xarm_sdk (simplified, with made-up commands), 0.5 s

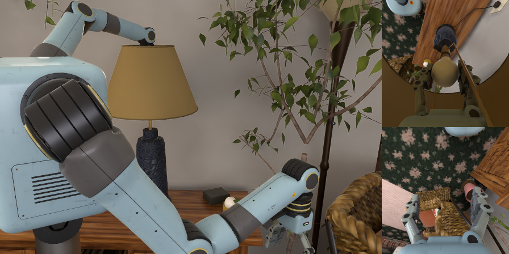R 514 -241 270, -1 0 -100, 0 100 0, 104. L 472 609 583, 4 -1 -100, 9 100 0, 55. Camera -44 -745 812, 46 85 -27, 88 -47 1
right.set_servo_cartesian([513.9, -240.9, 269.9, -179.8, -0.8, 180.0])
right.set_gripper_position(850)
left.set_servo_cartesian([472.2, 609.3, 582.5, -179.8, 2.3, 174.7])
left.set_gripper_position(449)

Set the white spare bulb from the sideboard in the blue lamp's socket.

right.set_servo_cartesian([514.0, -241.0, 269.9, -179.8, -0.8, 180.0])
left.set_servo_cartesian([471.4, 609.3, 582.9, -179.9, 2.4, 160.2])
left.set_gripper_position(401)
